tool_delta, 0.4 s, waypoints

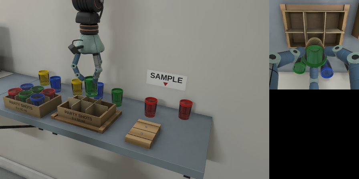R -139 262 707, 1 100 -1, -62 1 79, 41, tips 0 -27 146, 25 15 146, -25 14 146. Base. Camera 405, 2 39 92, 100 -5 0

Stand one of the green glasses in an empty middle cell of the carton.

R499500535500500500485t500510496i486494495m513492494 B500500500
